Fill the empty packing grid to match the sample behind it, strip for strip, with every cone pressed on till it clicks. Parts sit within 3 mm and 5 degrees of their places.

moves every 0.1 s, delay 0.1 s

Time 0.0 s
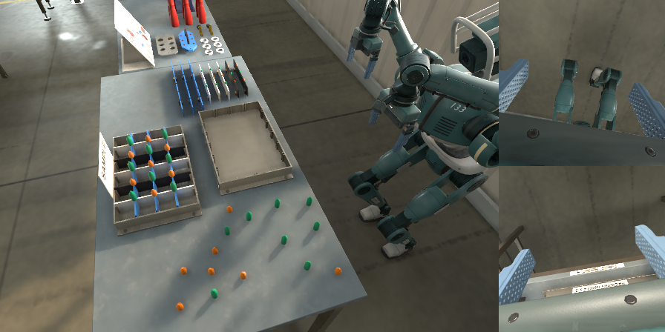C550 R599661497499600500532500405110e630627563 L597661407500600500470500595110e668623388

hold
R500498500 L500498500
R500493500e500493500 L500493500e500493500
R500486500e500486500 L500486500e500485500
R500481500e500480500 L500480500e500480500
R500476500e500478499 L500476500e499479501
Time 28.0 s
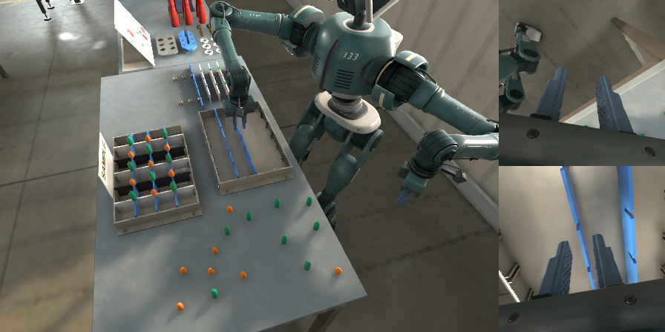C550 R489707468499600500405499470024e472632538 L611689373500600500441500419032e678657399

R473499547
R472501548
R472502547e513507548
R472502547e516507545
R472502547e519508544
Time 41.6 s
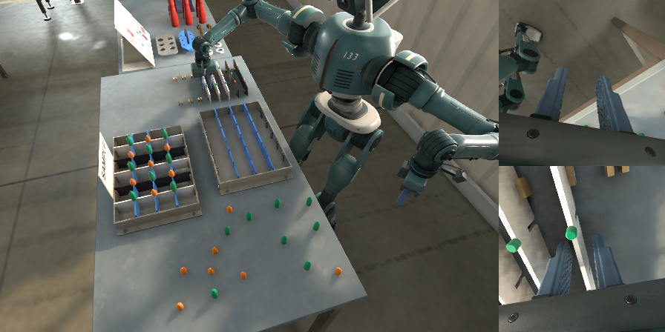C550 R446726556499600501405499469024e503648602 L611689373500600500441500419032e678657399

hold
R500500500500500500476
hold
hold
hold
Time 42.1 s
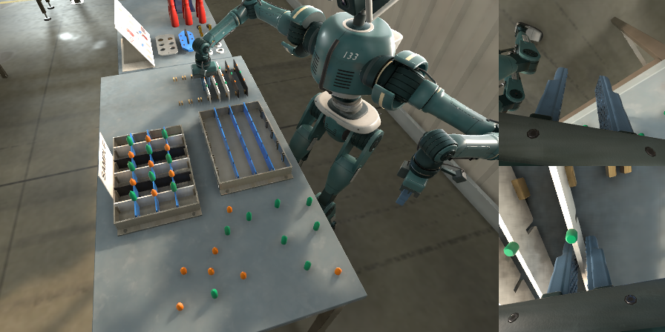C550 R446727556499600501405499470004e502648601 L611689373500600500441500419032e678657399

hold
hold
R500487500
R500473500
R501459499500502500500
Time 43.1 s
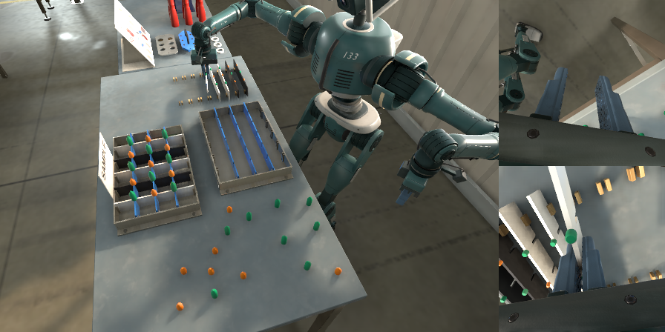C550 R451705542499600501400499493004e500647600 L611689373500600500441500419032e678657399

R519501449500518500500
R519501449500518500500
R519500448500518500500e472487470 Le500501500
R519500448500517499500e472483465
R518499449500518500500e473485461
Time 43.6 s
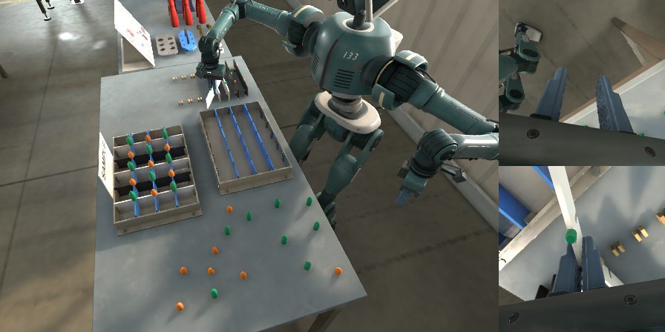C550 R461705517500600502402499522004e489643589 L611689373500600500441500419032e677657399

R519501449500518500500
R519501449500518500500
R519500449500518499500
R519500449500518499500
R519500449500517500500
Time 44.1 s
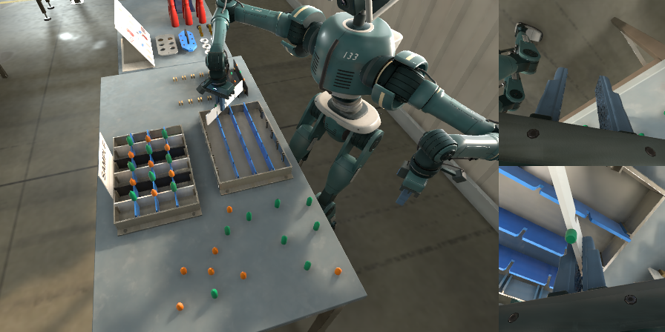C550 R471706490501600502415500553004e476637566 L611689373500600500441500419032e677657399

R518500448500517500500e490494449
R518500448499518500500e494494448
R519501449500518500500e498495448
R519501449500518500500
R519500449500518500500
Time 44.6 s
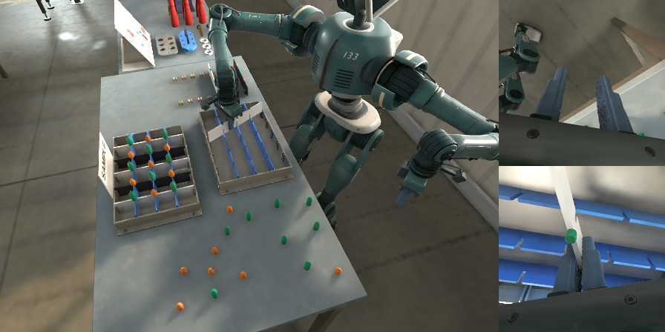C550 R482706462502600502437500577004e472634537 L611689373500600500441500419032e677657399

R518500448500517500500
R518500449500517500500
R518500451500517500500
R515502461499513500500
R510505473499509500500
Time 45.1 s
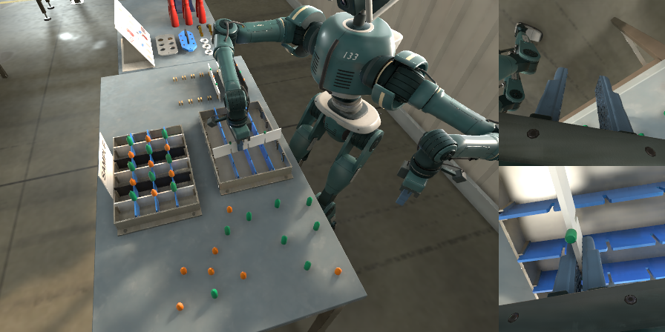C550 R493707434503600502466499594004e479636506 L611689373500600500441500419032e677657399

R504507486499505500500
R501508495
R499506500
hold
hold
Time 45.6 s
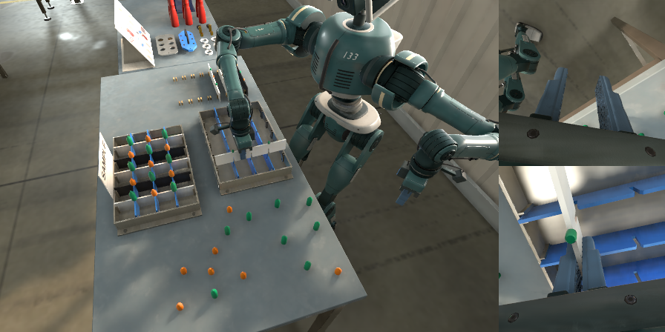C550 R494710430503600501470500595004e480638503 L611689373500600500441500419032e677657399

hold
R500502501
R500504501
R500507501
R500509500
R500510500
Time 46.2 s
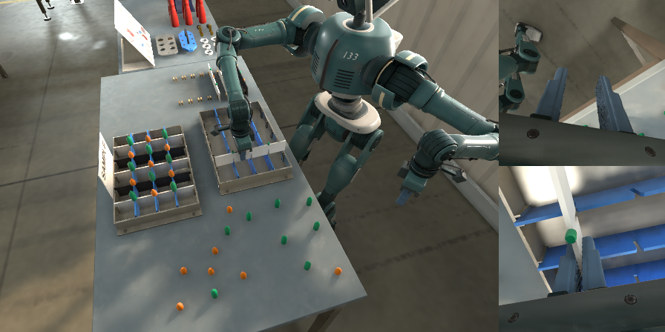C550 R494712430503600501470500595004e480639503 L611689373500600500441500419032e677657399

R499510500
R498507499
R497503499
R498501500500500501500
R499502500500500502500
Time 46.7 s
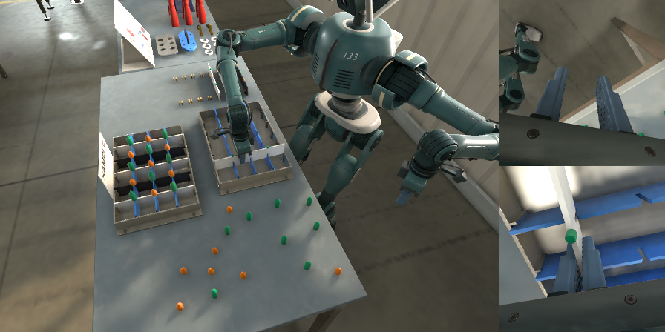C550 R493716430503600501470500595004e480641502 L611689373500600500441500419032e677657399

R499503500499500502500
R499504500499500502500
R500506500
R500509501
R500512501
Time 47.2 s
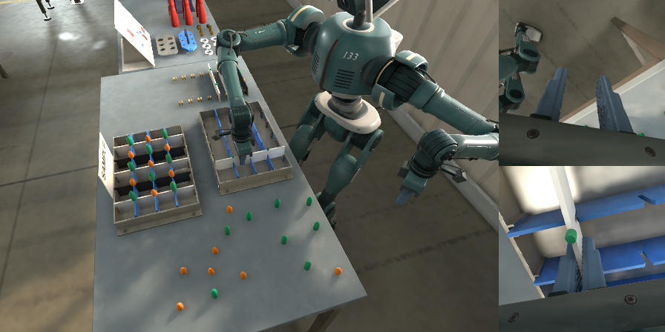C550 R493719430500600500470500595004e480642502 L611689373500600500441500419032e677657399

R500514501
R500515501
R500514501e502505496
R500509501e502500496
Re500500499
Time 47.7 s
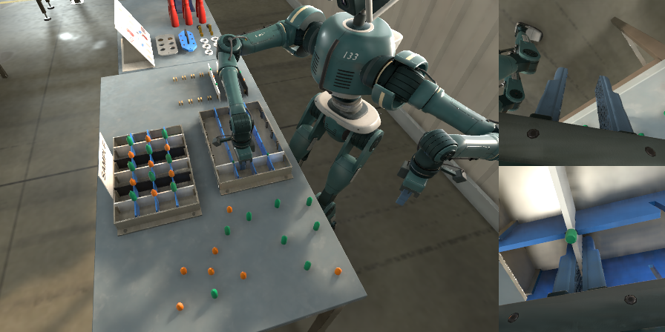C550 R493725430500600500470500595004e481645501 L611689373500600500441500419032e677657399

hold
hold
R500500500
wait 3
R500500500500500500511
hold
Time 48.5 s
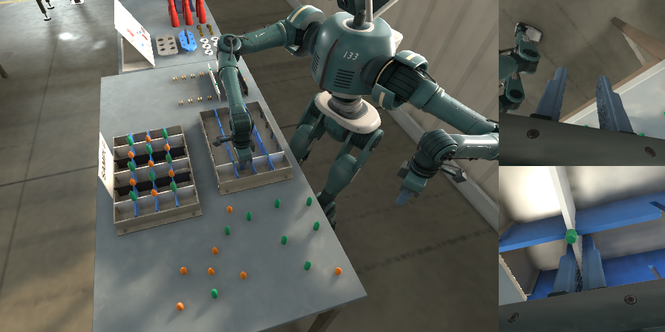C550 R493725430500600500470500595004e481645501 L611689373500600500441500419032e677657399

hold
hold
R500499500500500500509
R500491500
R500479500
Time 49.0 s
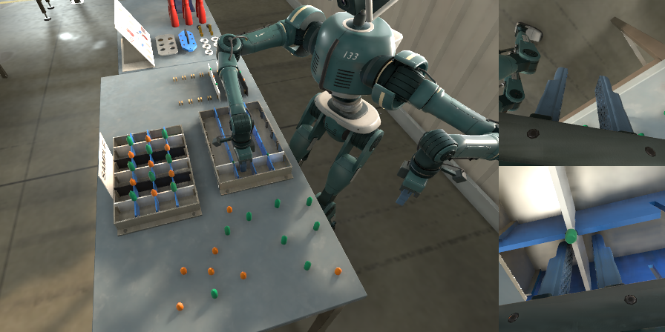C550 R493724430500600500470500595024e481644501 L611689373500600500441500419032e677657399

R499464502500497500500
R498454506500492500500
R495462520500486500500
R490479538500482500500
R487493549500481500500
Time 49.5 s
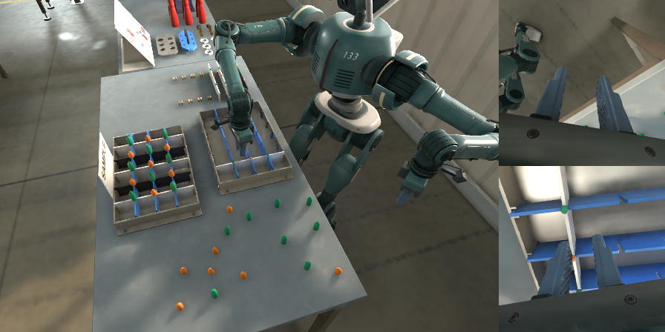C550 R492706436500600500456500590024e478635507 L611689373500600500441500419032e677657399

R486499552501481500500
R486501552501482500500
R486501552501482500500e494497551
R486502553501482500500
R486502553500482500500
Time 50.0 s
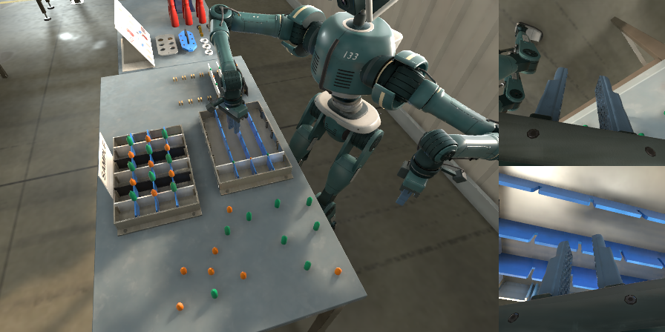C550 R484705464499600500428499569024e472633534 L611689373500600500441500419032e677657399

R486502553500482499500
R486501552501482500500
R486501552501482500500
R486501552501482500500
R486502552501482500500
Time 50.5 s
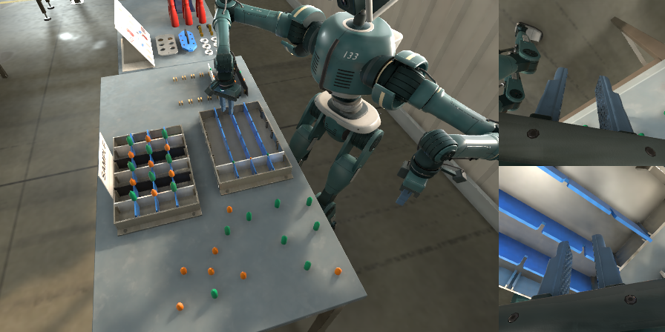C550 R476706492499600500409499542024e475636564 L611689373500600500441500419032e678657399

R486502552500481500500
R486501552500481500500
R486501552501482500500
R486501551501482500500
R486501551501482500500
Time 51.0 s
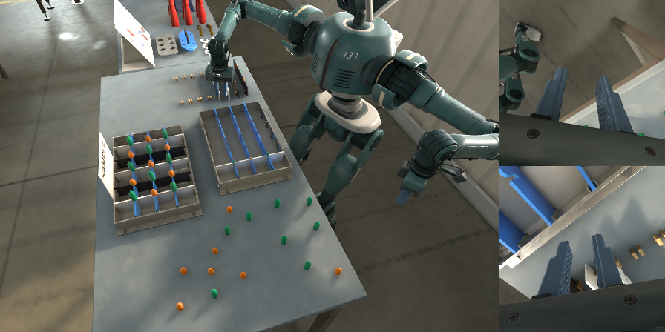C550 R468707520499600500400499509024e490643590 L611689373500600500441500419032e678657399

R486501552501482500500
R485502552500481500500e535516525
R486504552500482500500e532517520
R486506550500483500500
R489508542501489500500
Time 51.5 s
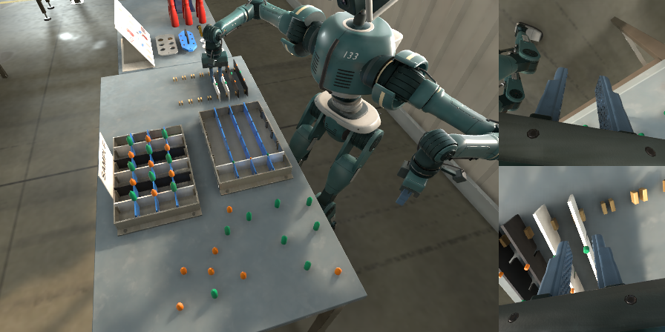C550 R460708548499600500403499476024e508651605 L611689373500600500441500419032e677657399

R491509531
R495506516
R498503506
hold
hold
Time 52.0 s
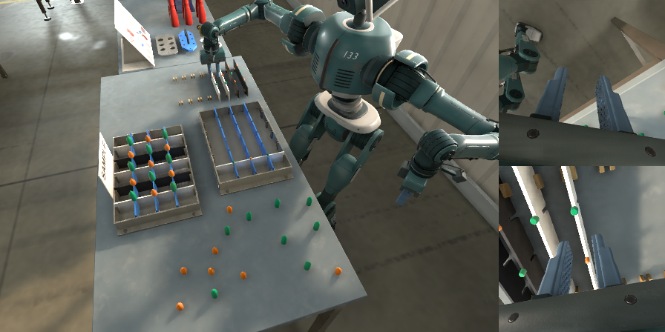C550 R456711559499600500405499470024e515653608 L611689373500600500441500419032e678657399

R500508499
R500518499
R500526500
R500529500e498502499
R500526500e496502498
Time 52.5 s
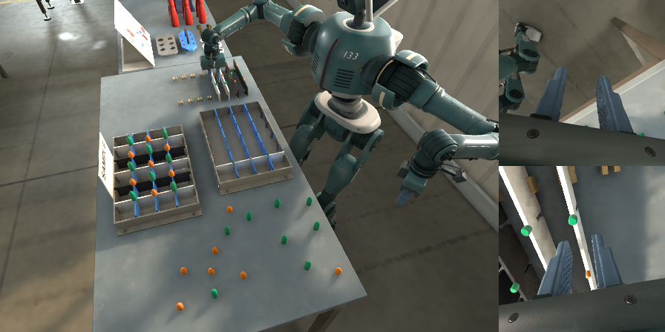C550 R457719559499600501405500470024e514652608 L611689373500600500441500419032e678657399

R500520500
R500512501
R500504500
hold
R501499500500499500476
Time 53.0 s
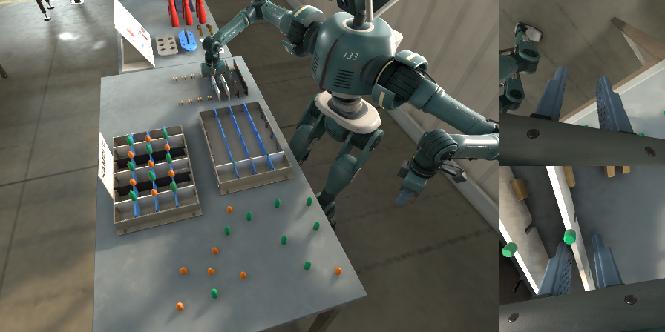C550 R456727559499600501405499470024e512652607 L611689373500600500441500419032e677657399

hold
R500500500
hold
hold
hold
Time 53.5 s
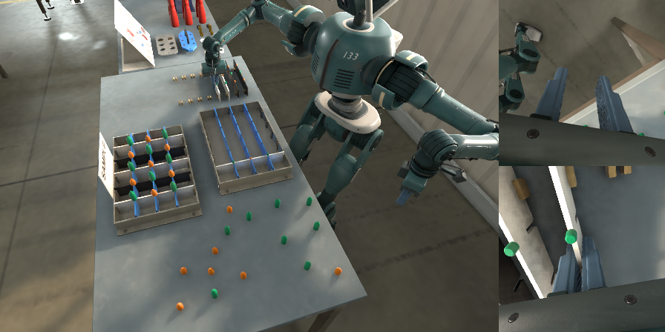C550 R457727559499600501405499469004e512652607 L611689373500600500441500419032e677657399

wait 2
R500487500
R500472500500501500500
R500458499500504500500
R501452494500508500500e501503500
R505463479500515500500e492500496
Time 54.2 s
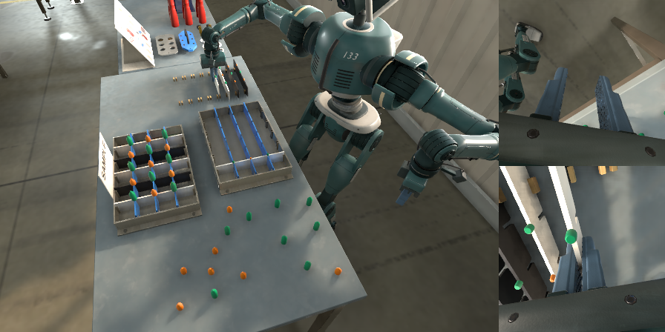C550 R457713559499600500404499473004e514652608 L611689373500600500441500419032e677657399

R510479462500522499500e480494490
R513492451501525499500e472489485
R515498447501524499500
R515500446500524500500
R515501446500524500500
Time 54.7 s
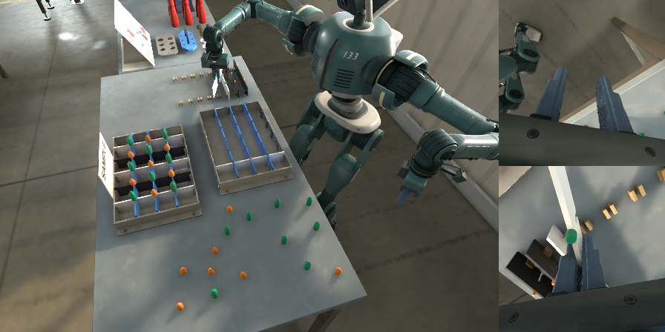C550 R463705536500600502401500513004e503649602 L611689373500600500441500419032e677657399

R515501445500524500500
R515501445500524499500
R514500446500524499500
R514500446500524500500e470483454
R514500446500524500500
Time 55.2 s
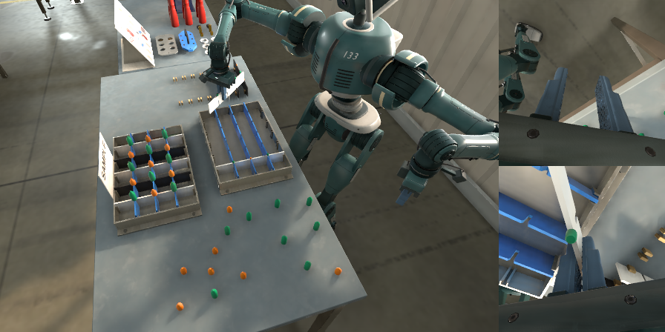C550 R472706504501600502419500558004e481638577 L611689373500600500441500419032e677657399

R514499446500524500500
R514500446500524500500
R514501446500524500500
R514501446500523500500
R514500447499522500500
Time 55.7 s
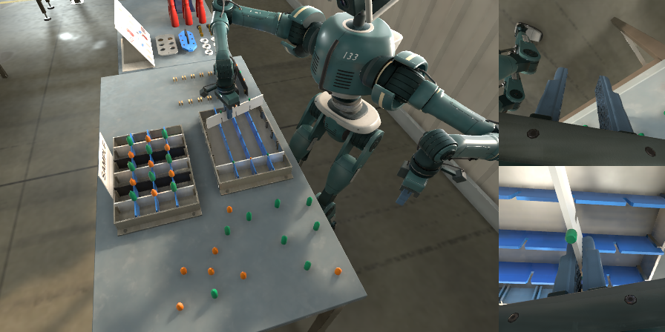C550 R480706475502600502451499587004e472634548 L611689373500600500441500419032e677658399

R511502458499518500500e498497458
R508505472500513500500
R504508487500507500500
R501508496
R499505500
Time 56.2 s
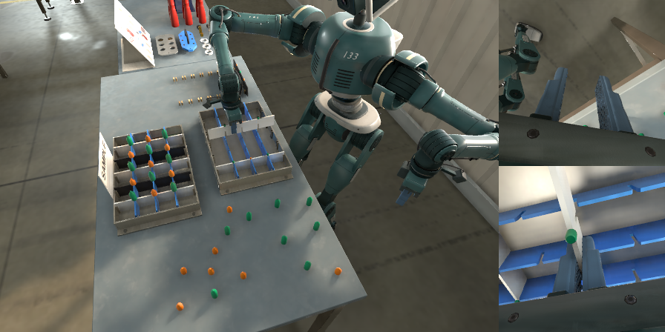C550 R484709462502600501470499595004e472634534 L611689373500600500441500419032e677657399

hold
hold
hold
R500502500500500499500
R499504500
R499507500
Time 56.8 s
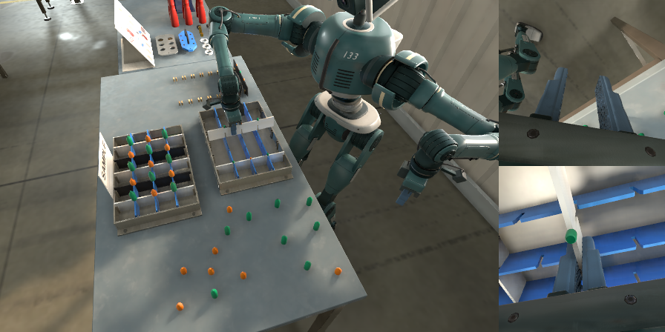C550 R484710462503600501470500595004e472635534 L611689373500600500441500419032e677657399

R500509500
R500510500
R500509500
R499506500
R497503499
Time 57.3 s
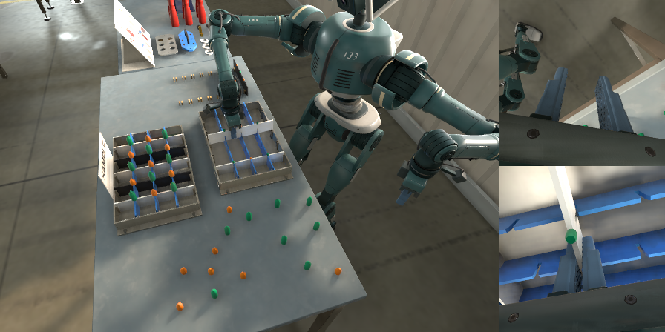C550 R484715462503600501470500595004e471637533 L611689373500600500441500419032e677657399

R498502499500500501500
R499502500499500502500
R499503500499500502500
R499504500499500502500
R500506500
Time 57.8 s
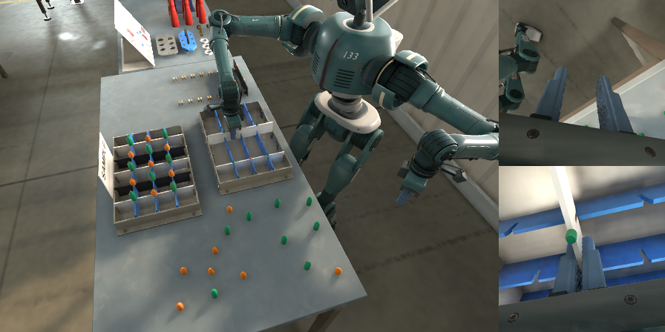C550 R483716462501600500470500595004e471638533 L611689373500600500441500419032e678657399

R500508500
R501511500
R500514500
R500515501
R500514501
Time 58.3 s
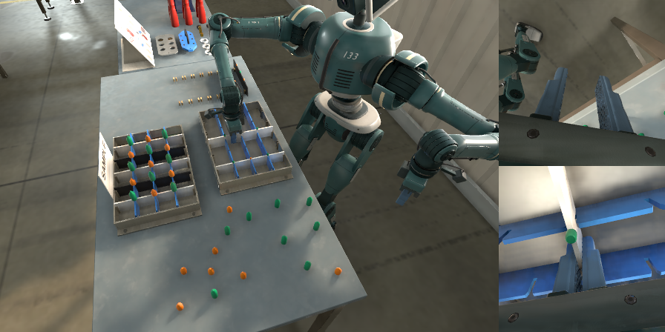C550 R483723462500600500470500595004e471641532 L611689373500600500441500419032e677657399

R501509500
hold
hold
R500500500
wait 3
R500500500500500500511
hold
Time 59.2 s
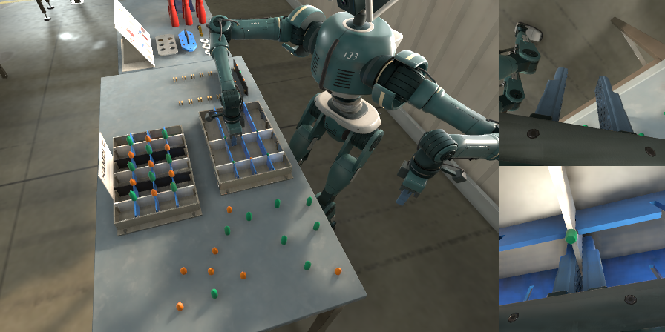C550 R484725462500600500469500595004e471642531 L611689373500600500441500419032e678657399

hold
hold
R500495500500500500509
R500484500
R500470501500498500500
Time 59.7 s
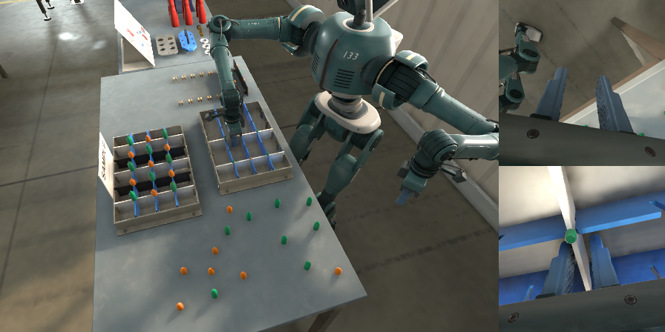C550 R484724462500600500469500595023e471642532 L611689373500600500441500419032e677657399

R500458504500493500500
R498457512500486500500
R495472529500479500500
R493488545500476500500
R492498553501475500500e506501554
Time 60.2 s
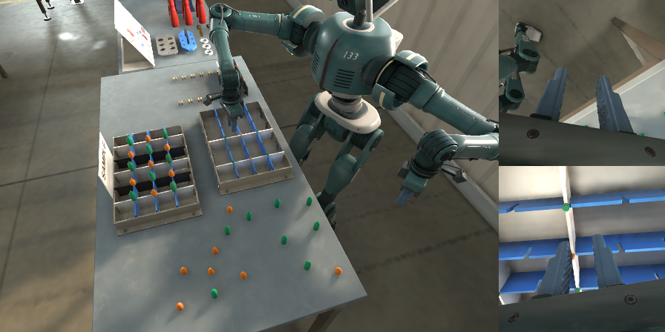C550 R482706468500600500452500588024e472634541 L611689373500600500441500419032e677657399

R493501555501475500500e511503555
R493502555500475500500e516507556
R492502555500475500500e521511557
R492501555501476500500e525512554
R492502556501476500500
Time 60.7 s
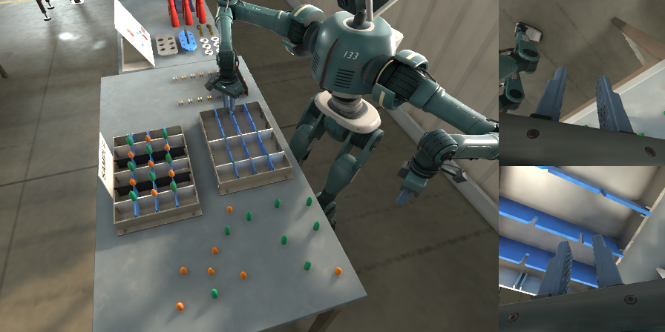C550 R477706500499600500415500553024e481638578 L611689373500600500441500419032e678657399

R492502555500475500500
R492502555500475500500
R492502555501475500500
R492502555501475500500e545523535
R492502555501475500500e545524530
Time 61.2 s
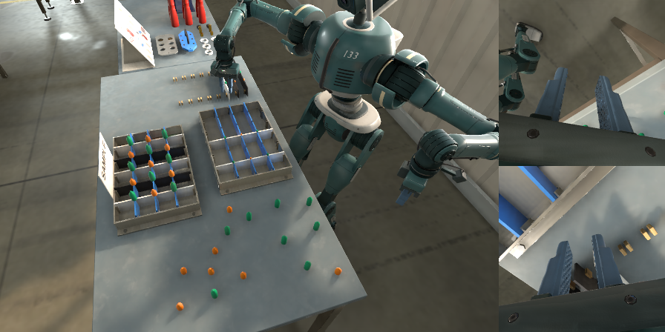C550 R473707527500600500401500515024e498646598 L611689373500600500441500419032e678657399

R492503555500475500500e544519524
R491505555501476500500e542513520
R492507550501480501500
R494509539501489500500
R496509526
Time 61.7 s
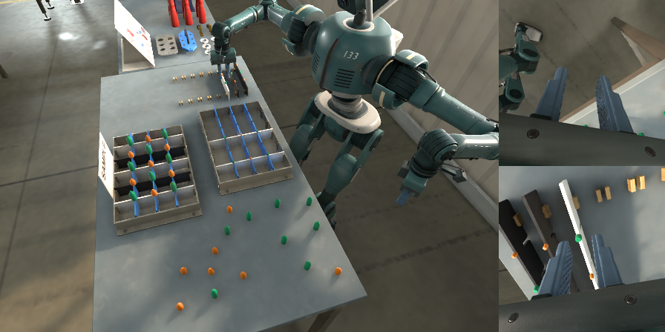C550 R468709556499600500404499473024e521655611 L611689373500600500441500419032e678657399

R497505511
R499501503500500501500
hold
hold
R500509499
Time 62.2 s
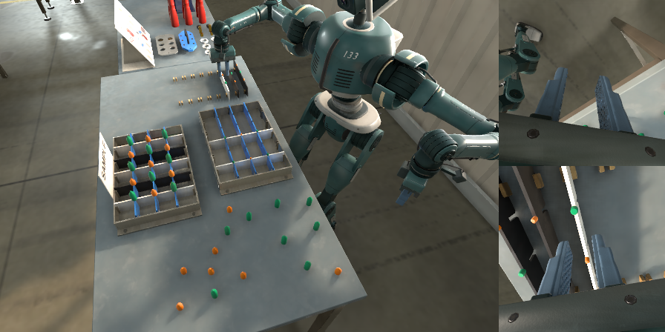C550 R467711563499600500405499470024e526656612 L611689373500600500441500419032e678657399

R500518499
R500526500e496501498
R500529500e497502499
R500526499e497502499
R500520499
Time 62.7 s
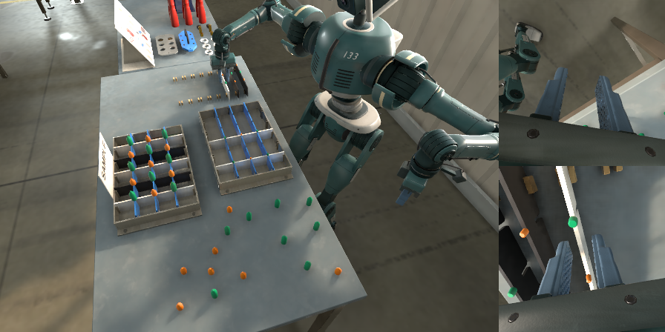C550 R467721563499600500405499470024e524656612 L611689373500600500441500419032e677657399

R500511500
hold
hold
R500499500500500500476
hold
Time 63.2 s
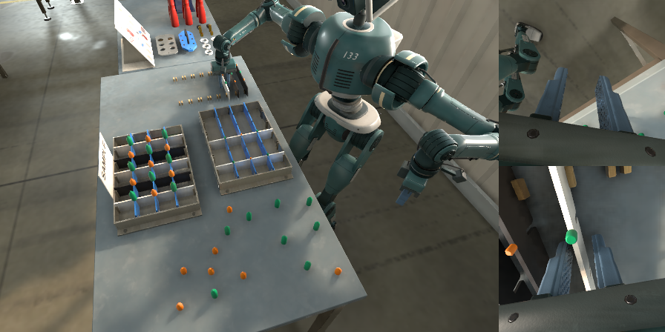C550 R467727563499600500405499470024e523655612 L611689373500600500441500419032e677657399

R500500500
hold
hold
hold
hold
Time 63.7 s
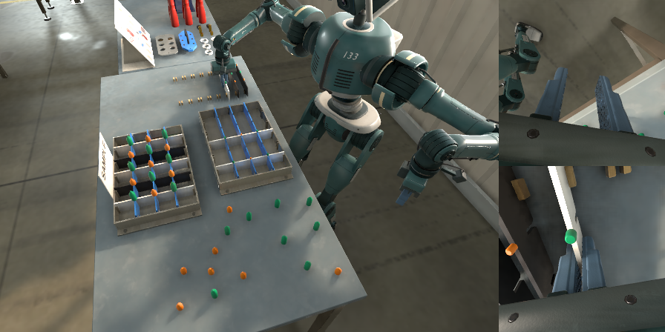C550 R467727563499600500405499470004e523655612 L611689373500600500441500419032e677657399

hold
R500487500
R500473500
R500461500500503500500e505502501
R500456497500508500500e500503499
R501463488501516499500e490499497
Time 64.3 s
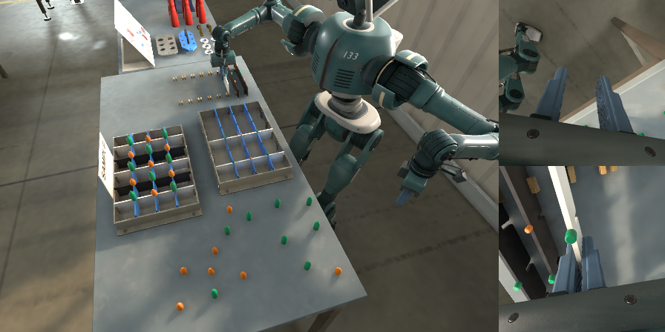C550 R467712562498600500403499475004e525656612 L611689373500600500441500419032e678657399

R502476478501523499500e482498494
R502489466501526499500
R503497458500527500500
R504501455500527500500
R504500454500527500500
